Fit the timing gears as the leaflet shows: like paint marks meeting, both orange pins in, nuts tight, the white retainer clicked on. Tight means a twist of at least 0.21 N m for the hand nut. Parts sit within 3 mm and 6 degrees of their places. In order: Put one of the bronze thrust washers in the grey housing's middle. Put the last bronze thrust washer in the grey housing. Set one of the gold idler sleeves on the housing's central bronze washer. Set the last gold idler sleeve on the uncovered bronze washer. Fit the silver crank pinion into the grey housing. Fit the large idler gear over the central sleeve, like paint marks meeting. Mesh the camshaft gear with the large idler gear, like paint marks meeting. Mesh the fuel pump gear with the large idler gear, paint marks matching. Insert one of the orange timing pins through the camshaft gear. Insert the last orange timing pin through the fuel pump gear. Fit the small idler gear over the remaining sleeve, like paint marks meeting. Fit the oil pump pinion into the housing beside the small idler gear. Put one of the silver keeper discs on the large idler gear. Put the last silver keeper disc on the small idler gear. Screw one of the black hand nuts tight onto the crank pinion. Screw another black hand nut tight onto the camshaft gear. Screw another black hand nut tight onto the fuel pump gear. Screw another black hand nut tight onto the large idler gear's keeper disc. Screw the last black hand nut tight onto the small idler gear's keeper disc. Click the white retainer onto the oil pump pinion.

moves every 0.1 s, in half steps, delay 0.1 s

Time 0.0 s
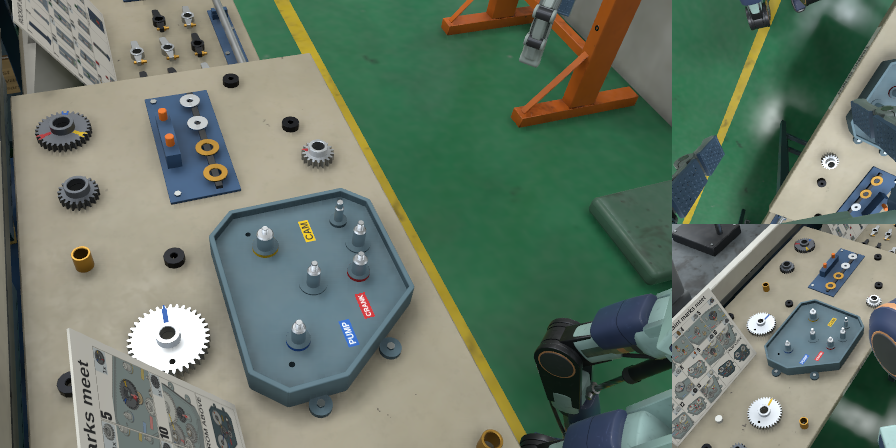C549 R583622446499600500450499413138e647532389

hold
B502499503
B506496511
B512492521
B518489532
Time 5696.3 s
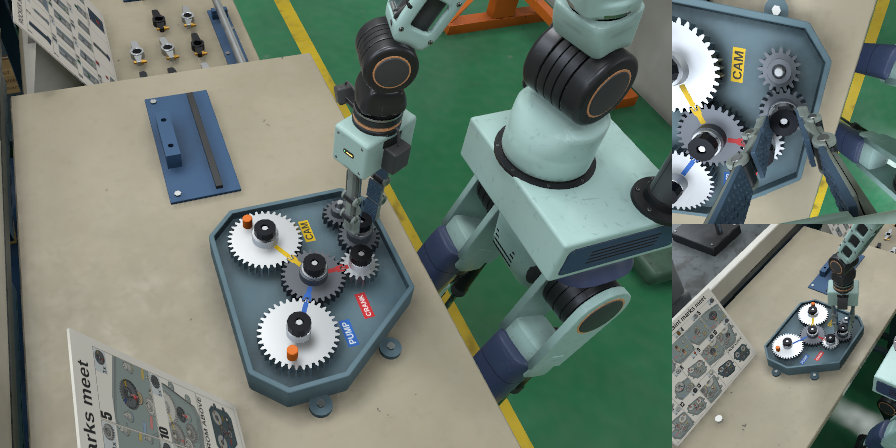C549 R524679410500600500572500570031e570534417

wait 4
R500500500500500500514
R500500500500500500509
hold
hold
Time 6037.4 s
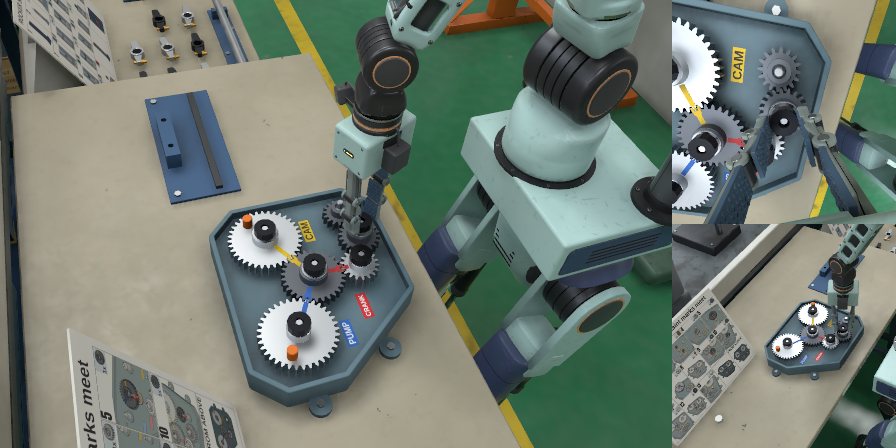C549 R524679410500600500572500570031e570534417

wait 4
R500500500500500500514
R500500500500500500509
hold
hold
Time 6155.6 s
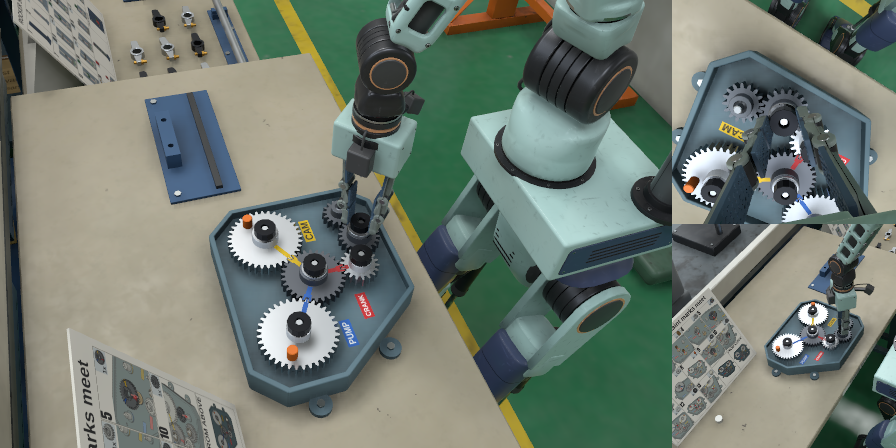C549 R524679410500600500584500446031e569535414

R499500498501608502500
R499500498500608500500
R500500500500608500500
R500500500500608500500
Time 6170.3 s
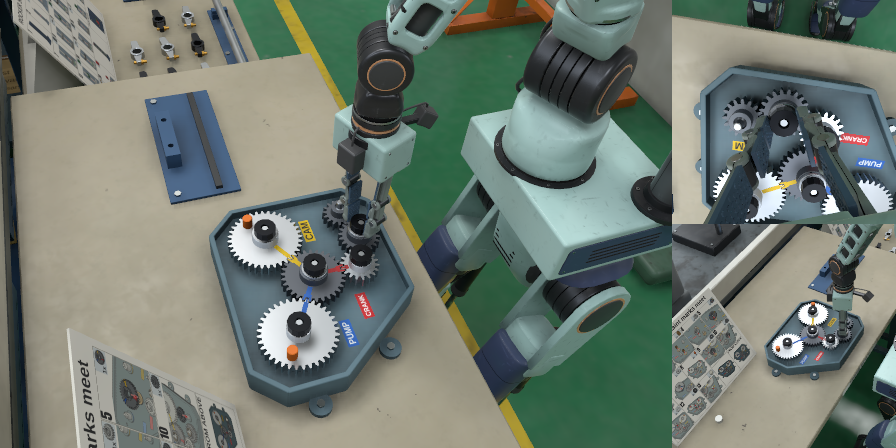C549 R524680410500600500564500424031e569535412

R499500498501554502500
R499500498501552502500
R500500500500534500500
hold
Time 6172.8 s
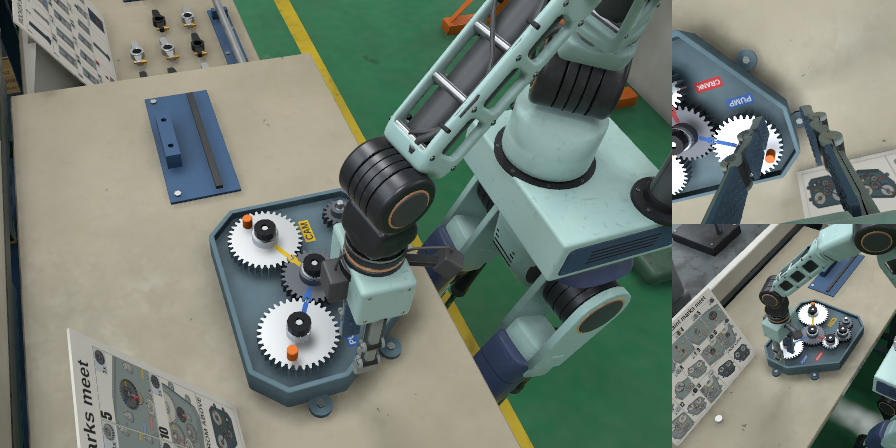C549 R520673349500600501530501405041e573543387

R495502392
R495502392
R495502392
R495504392
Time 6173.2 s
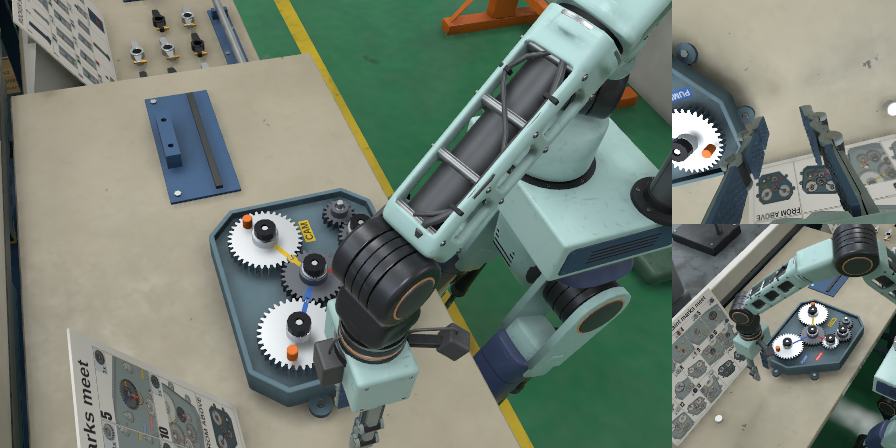C549 R519673325500600501530501405041e572551373

R494504390
R494504390
R495508392
R495516399
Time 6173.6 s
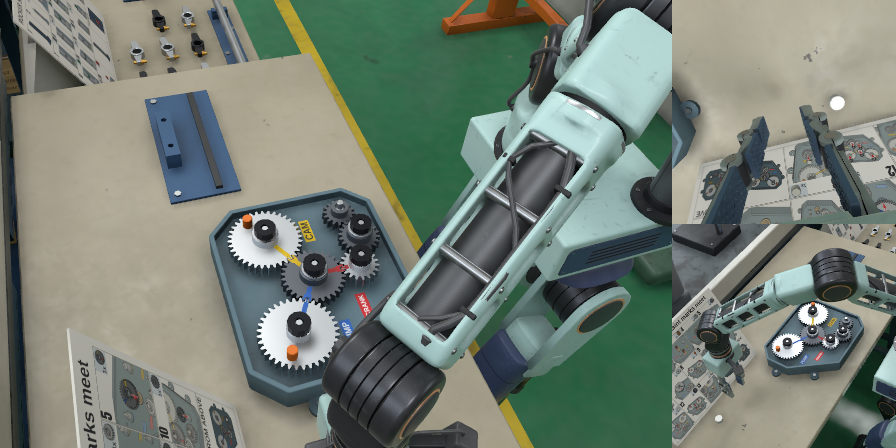C549 R517674301500600501530501405041e569563361

R494542415
R494566435e485578456
R497570462e492558469
R498554487e497530485
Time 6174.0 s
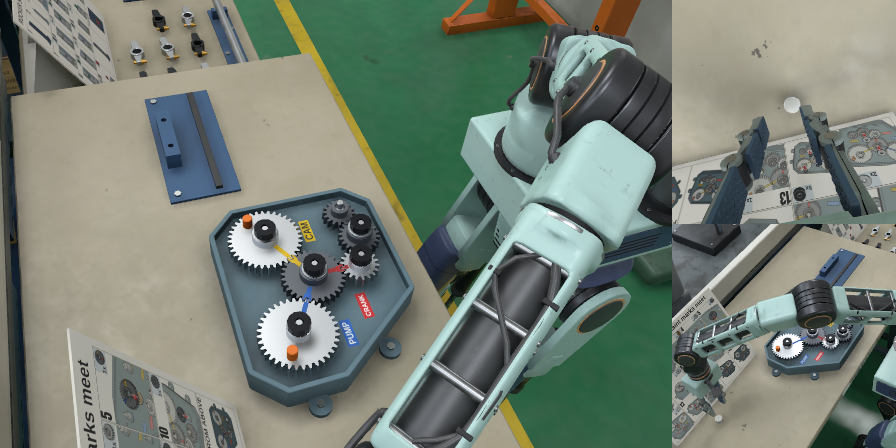C549 R516684284500600502530501405041e565581349

R497528500
R498510501
hold
hold
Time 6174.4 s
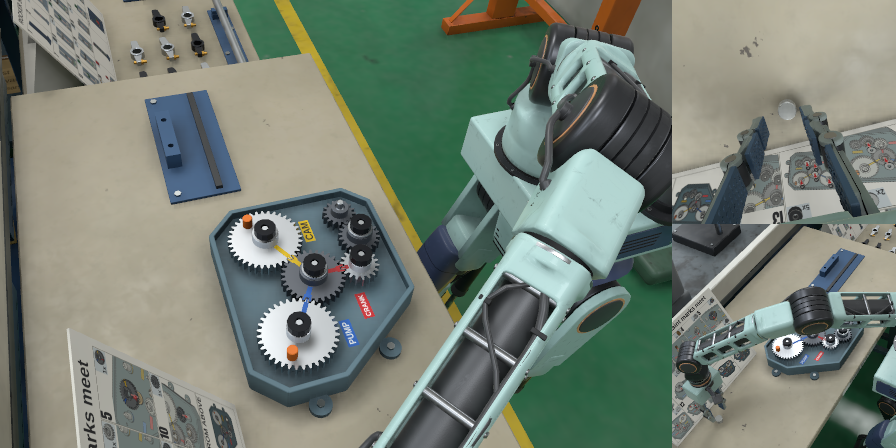C549 R516689283500600501530501405041e565585347

R502516496
R505532494
R504540495
R502536499
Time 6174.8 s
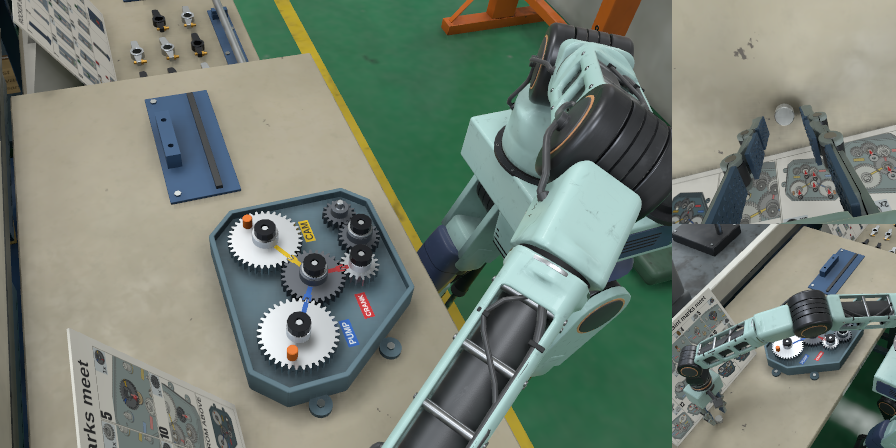C549 R517694282500600500530500405041e565587346

R498524501
hold
hold
hold
R500500500500500500469
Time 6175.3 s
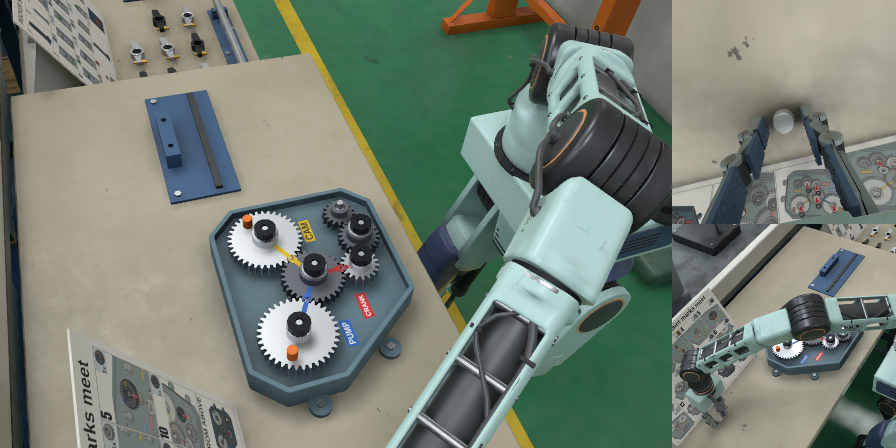C549 R517698282500600500530500405041e564590345

hold
hold
hold
hold
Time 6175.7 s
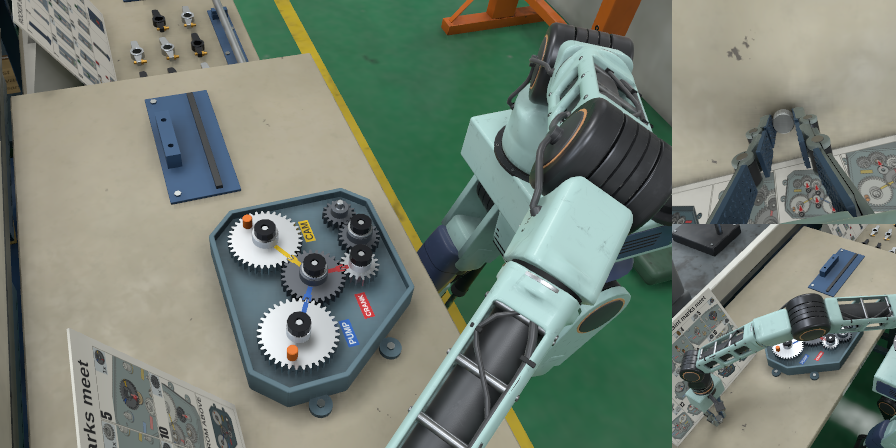C549 R517698282500600500530500405024e564590345

hold
hold
hold
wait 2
R500474500
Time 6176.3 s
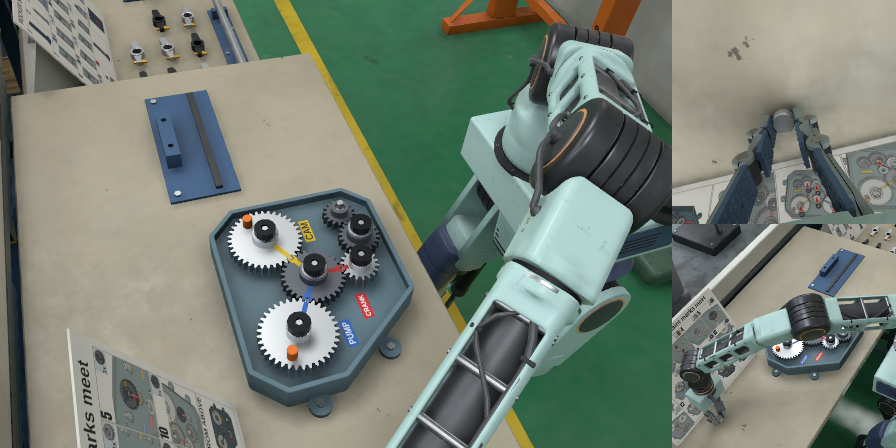C549 R517698282500600500530500405023e564590345

R500444500
R500420500
R500420500
R502450499
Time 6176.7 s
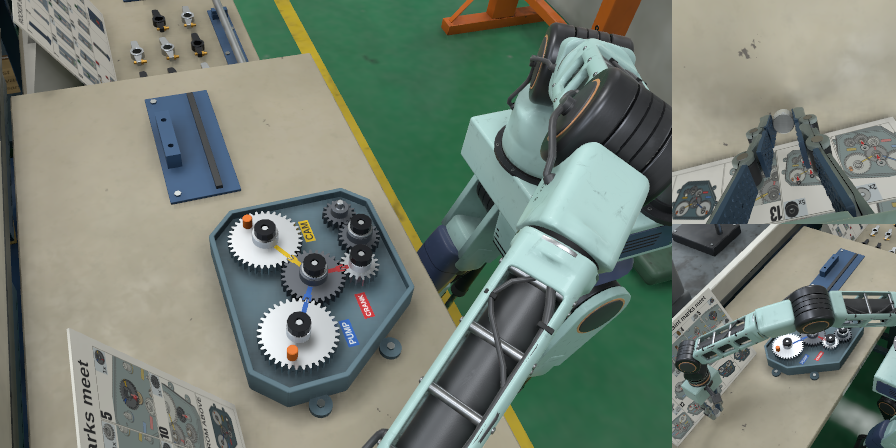C549 R517685282500600500530500405023e565584348

R502482499
hold
hold
hold
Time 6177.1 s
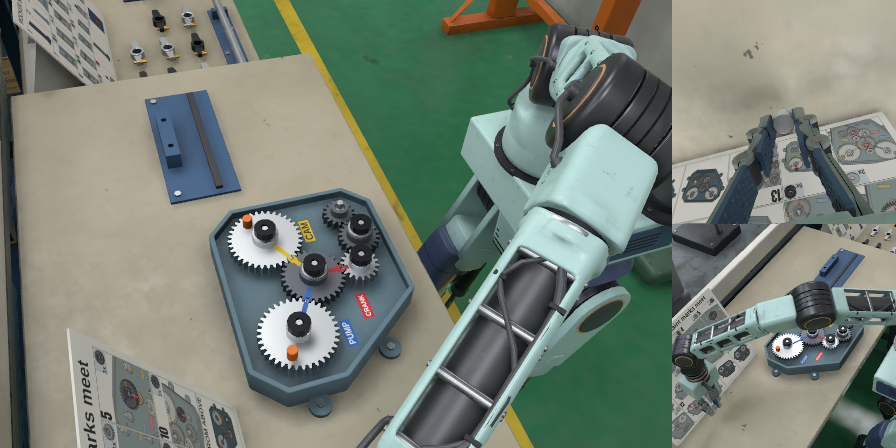C549 R517681282500600500530500405023e565581349

hold
R498478507
R498456521
R499456556
R500472587
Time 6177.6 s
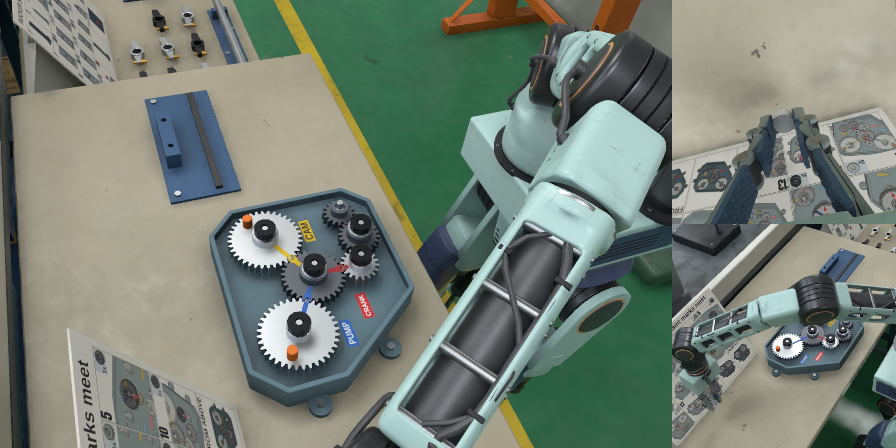C549 R517675286500600500530500405023e566577351

R498486606e521426552
R499494610
R501498609
R497500611
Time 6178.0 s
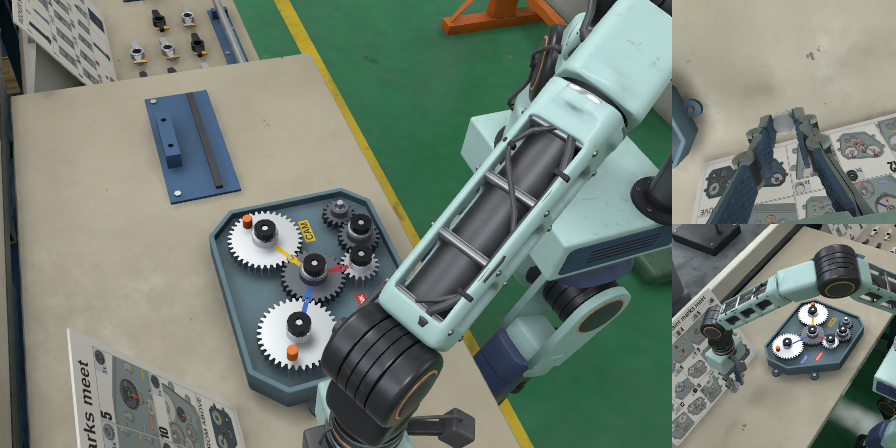C549 R517673309500600499530499405023e570561362

R497500611
R497498611
R497498611
R499500610
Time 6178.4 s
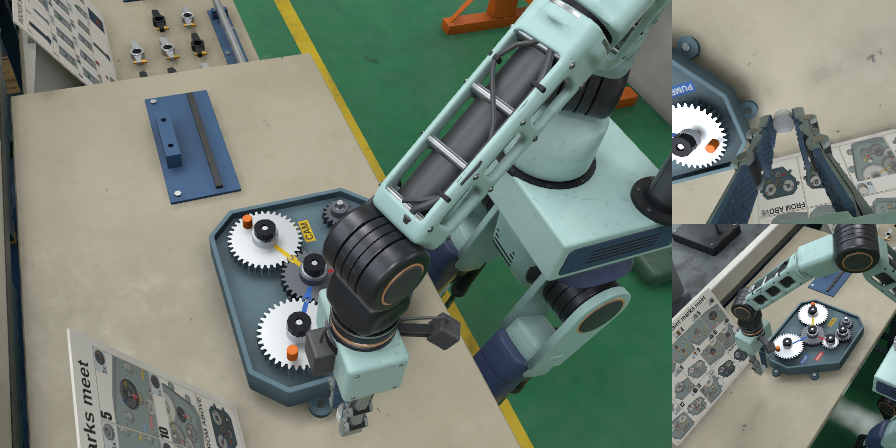C549 R517672333499600499530500405023e571550375

R499500610
R497500611e505472551
R497498611
R499500610
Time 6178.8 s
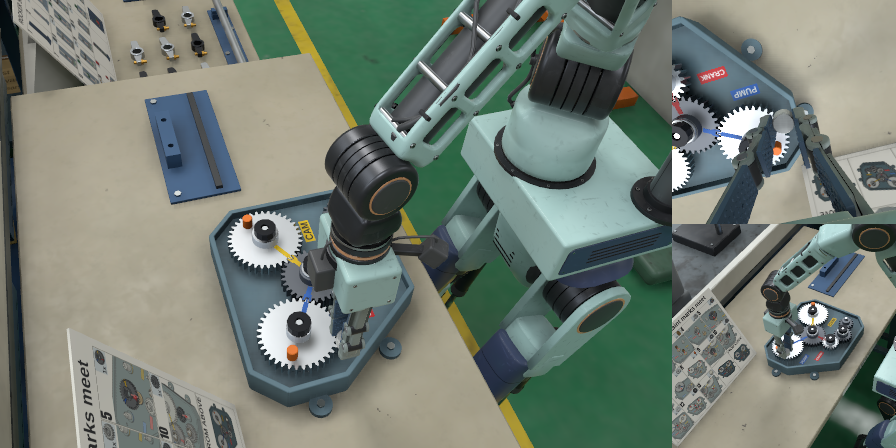C549 R517673357500600499530499405023e571542388

R499500610
R496500610
R496498610
R498498608
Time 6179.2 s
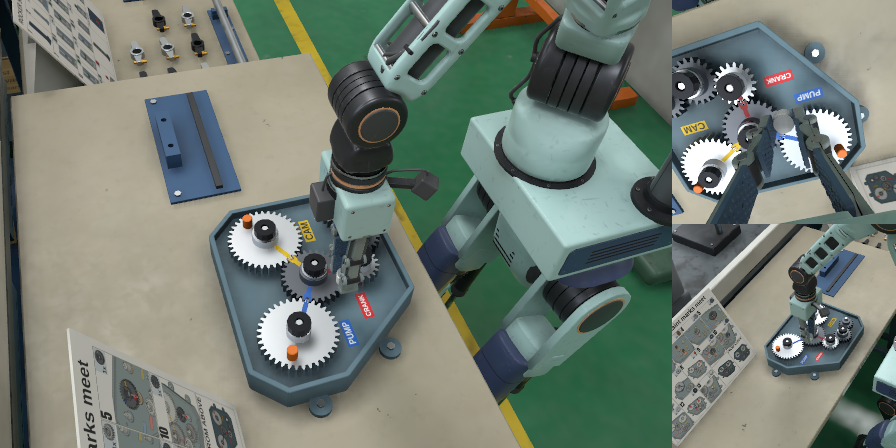C549 R516673382500600499530500405023e571537400

R499500610
R497500611
R498500608
R499502603
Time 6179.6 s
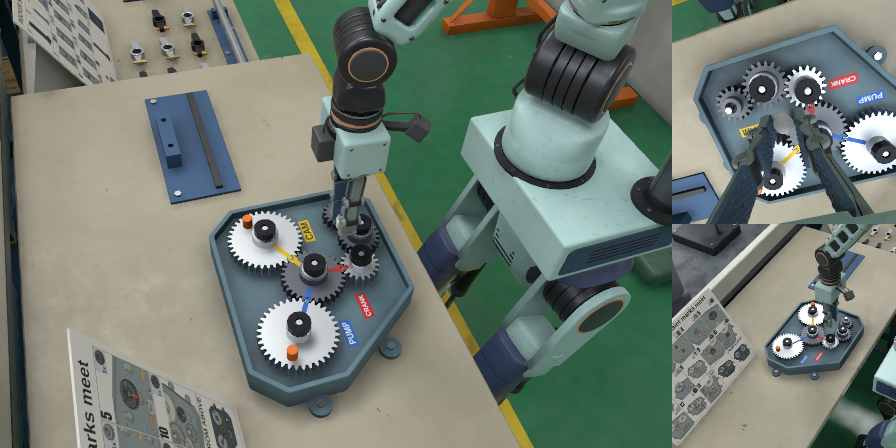C549 R516672406499600499530499405023e572535411

R498512578
R497520550
R497516522
R499506506
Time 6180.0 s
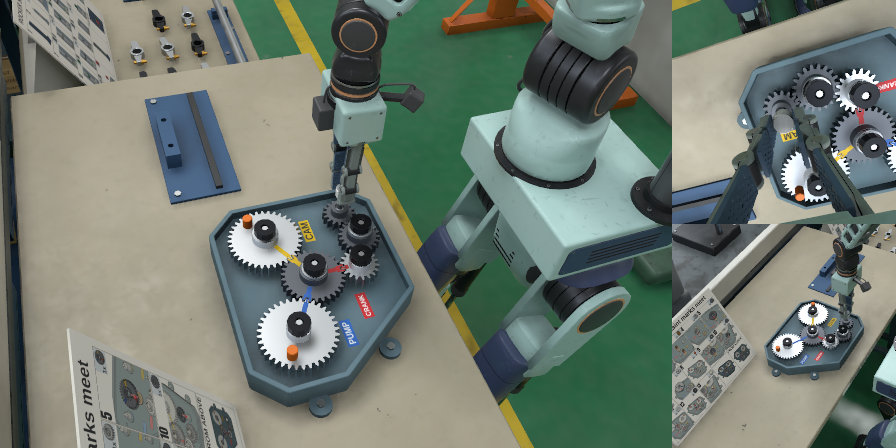C549 R516675421500600500530500405023e569535415

hold
hold
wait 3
R499500498
hold
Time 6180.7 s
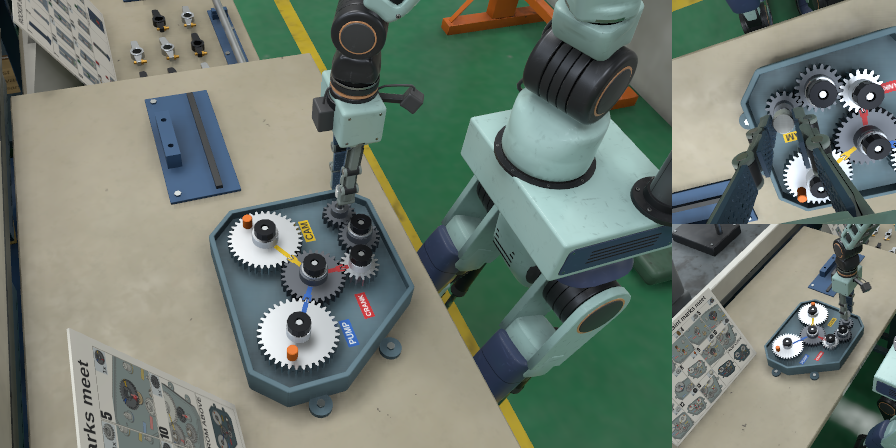C549 R516675421499600500530501405023e569535414

hold
hold
R497510500
R496520501497500500500e476510481
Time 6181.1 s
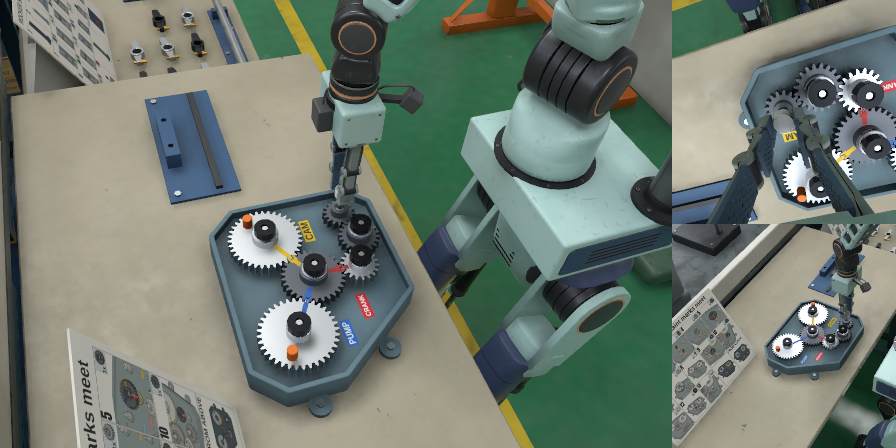C549 R516676421499600500530500405023e568535414

R497522500
R500516500
R501514502
R500514500
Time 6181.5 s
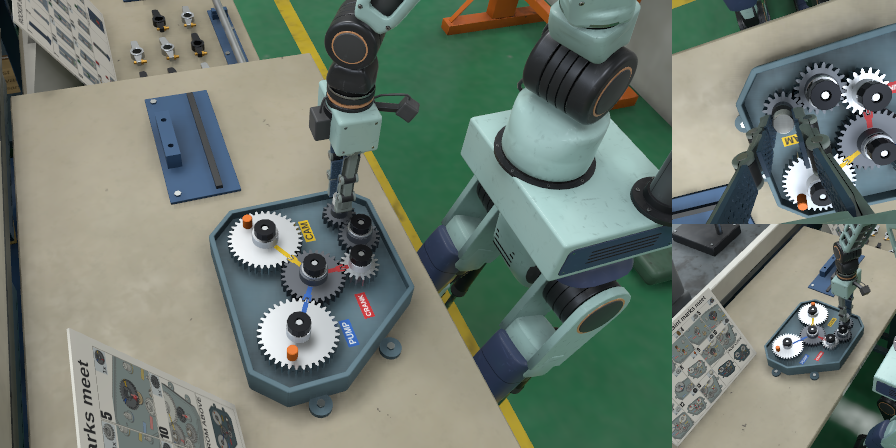C549 R515680421500600499530499405023e564537411

R500516500
R500514500
R502510499
hold
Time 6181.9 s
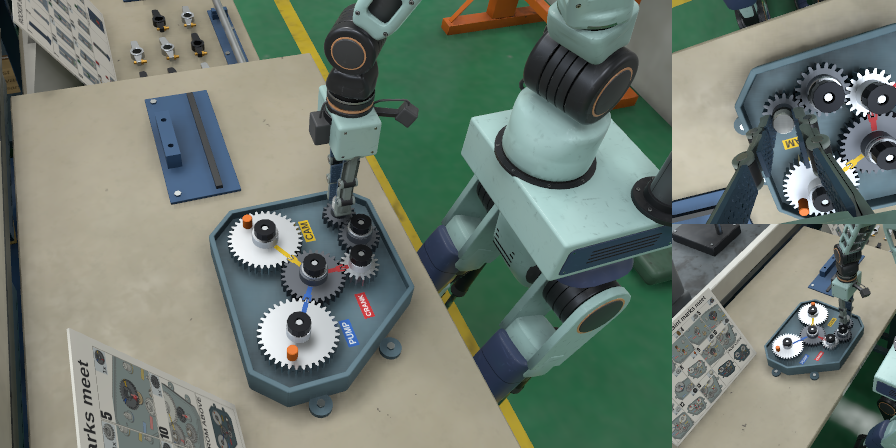C549 R515682421499600499530500405023e561538410

hold
R502504499
R502498499
hold
hold
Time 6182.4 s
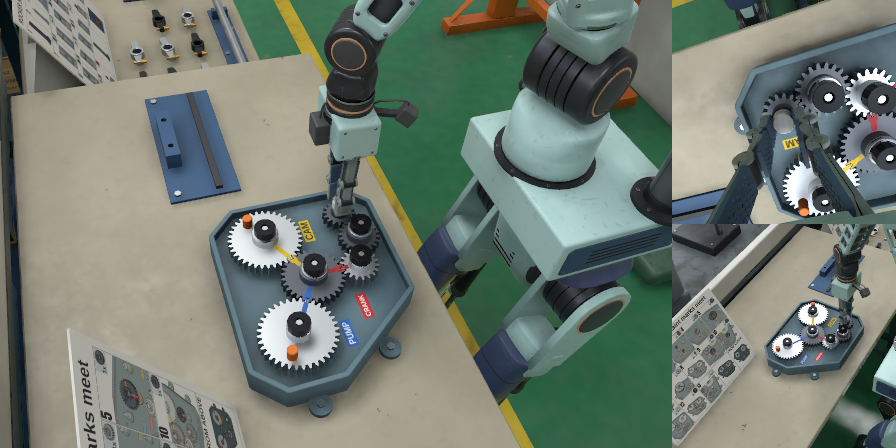C549 R515682421499600500530500405023e562538410

R500498500500500500514
R502498499500500500510
hold
hold
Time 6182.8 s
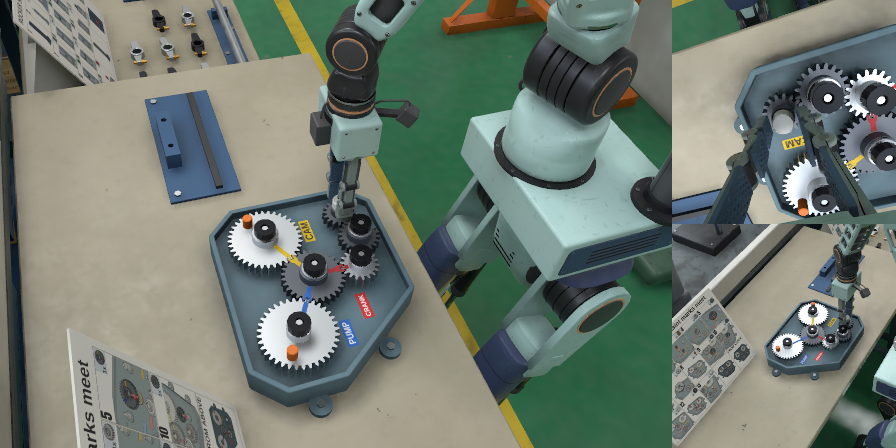C549 R516682421499600500530500405033e562538410

hold
hold
R497474500500500500540
R497448500500500500540
R500428500500500500540
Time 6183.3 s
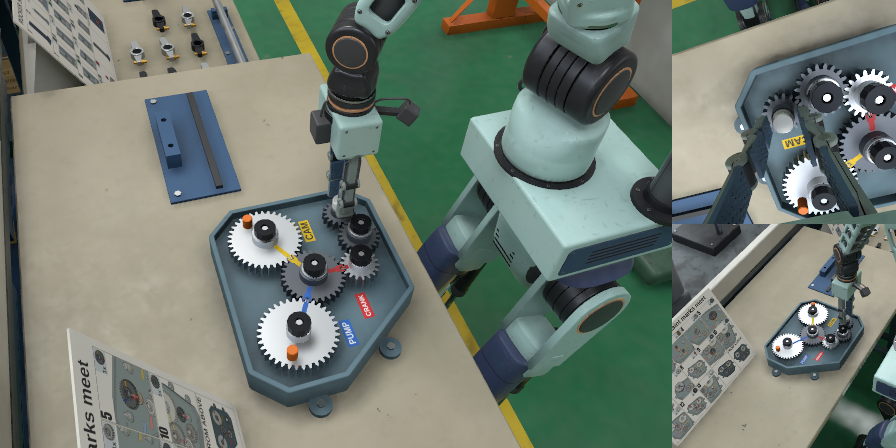C549 R515679421499600500530500405033e564537411

R500418500499500498540
R500410500
R501414502502500499500
R500424500
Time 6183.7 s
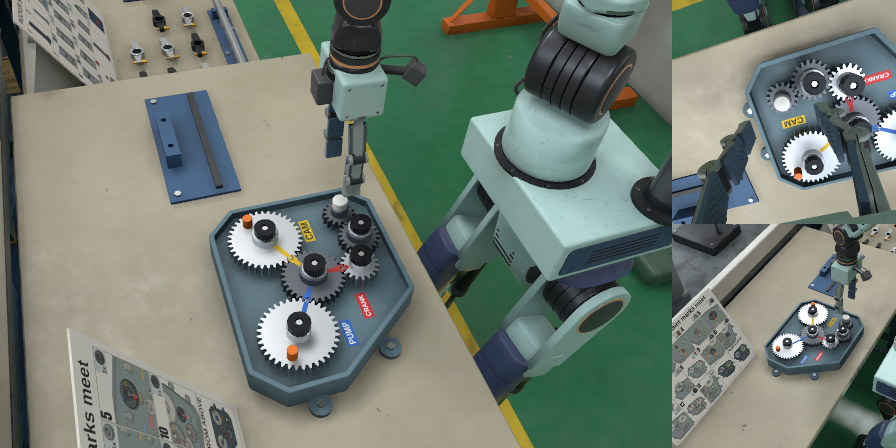C549 R515662421499600499530499405080e580532424

R500442500
R500470500
hold
hold
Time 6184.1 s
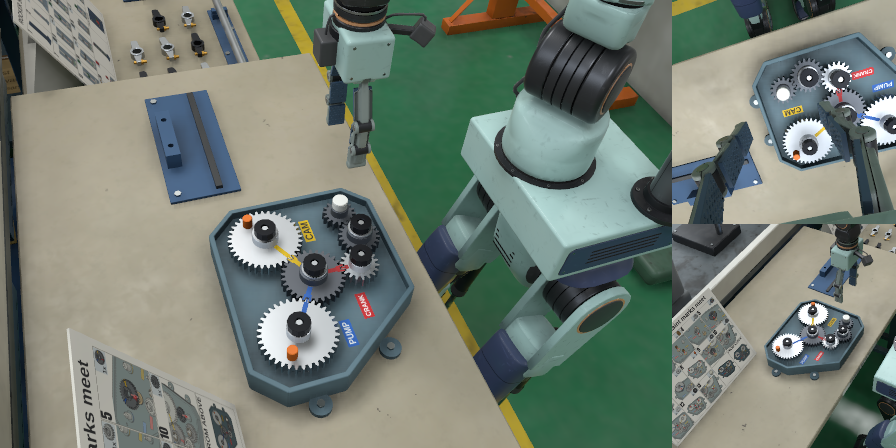C549 R516649421499600499530500405080e589532434

hold
hold
hold
hold
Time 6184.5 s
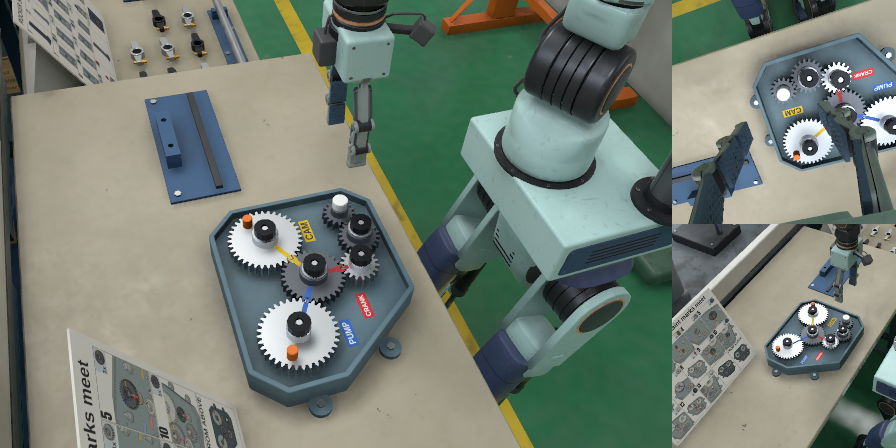C549 R516649421500600500530500405080e589532433

hold
hold
hold
hold
